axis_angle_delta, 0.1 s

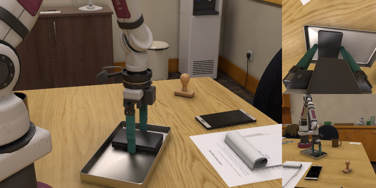R 354 -10 18, 0 0 -100, -96 -29 0, 80. Camera -250 -437 428, 77 53 -37, 56 -83 -1

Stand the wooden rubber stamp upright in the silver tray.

position: 0.0 0.0 1.4; rotation: -0.80 -0.18 0.58 0.9
